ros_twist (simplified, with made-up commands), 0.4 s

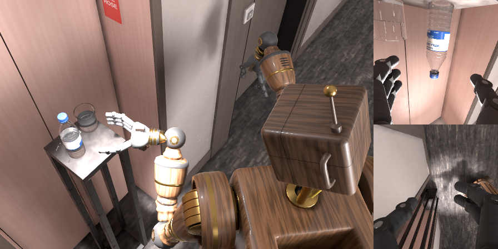R 754 -91 1186, 7 12 -99, -75 -65 -13, 59, tips 0 -39 145, 23 38 147, 0 38 147, -23 101 131. L 435 512 1311, 18 98 2, -98 18 -2, 115, tips 0 67 145, 23 -66 147, 0 -66 147, -23 -65 147. Camera -302 346 2295, 60 -9 -79, -12 -99 2

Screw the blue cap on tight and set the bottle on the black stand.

finished: true
